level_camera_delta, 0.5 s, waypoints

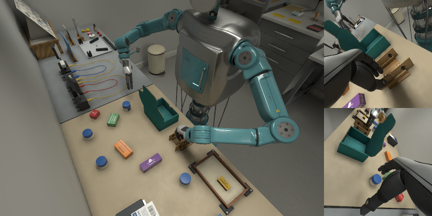R -195 694 845, 0 100 0, 15 0 -99, 96, tips 15 -12 123, 21 106 124, 4 106 125. L 108 762 466, 0 100 0, 56 0 -83, 17, tips 15 -30 124, 21 -62 126, 4 -63 125. Base. Camera 835, 0 74 67, 100 0 0

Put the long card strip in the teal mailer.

R500500500 L500527501499501500483t500491500i500511500m500511500
